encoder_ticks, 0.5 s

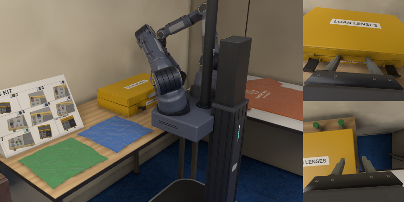R joints 29 32 28 93 -44 49 17, 535 -310 190, 22 1 -98, 2 -100 0, 55. L joints -37 76 25 116 -118 81 152, 375 -98 82, 79 1 -61, 2 -100 0, 80. Torso joints 528. Base. Camera -753 1290 778, 59 -71 -38, -77 -64 0
2379,2417,2362,3111,1547,2611,2239,55,1630,2908,2329,3368,709,2969,3782,80,528,0,0,2048

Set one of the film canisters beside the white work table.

2248,2622,2349,2812,1515,2719,2242,55,1634,2904,2329,3369,709,2964,3779,74,529,0,0,2048
